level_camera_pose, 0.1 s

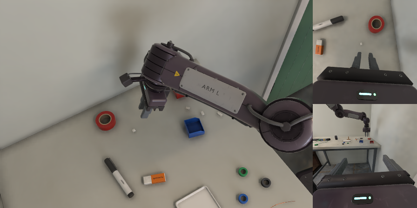R 640 715 731, -93 7 -37, -37 -10 92, 110. L -90 749 473, -34 94 -8, -22 1 98, 22. Camera 825, -6 83 55, 100 7 0
R660679433407507463463490592110 L477687368466594492478501598022

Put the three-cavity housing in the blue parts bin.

L473690365466593486464500593022
